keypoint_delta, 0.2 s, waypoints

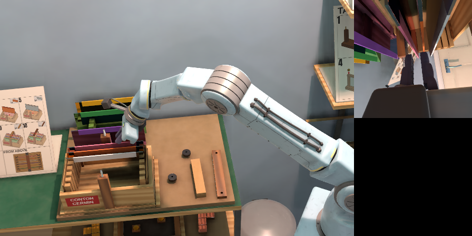R -249 1029 1098, -60 80 -2, 6 2 -100, 13. Base. Camera 1218, -4 66 75, 100 7 0

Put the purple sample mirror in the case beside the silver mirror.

R474493532521513506521514506 B500500500
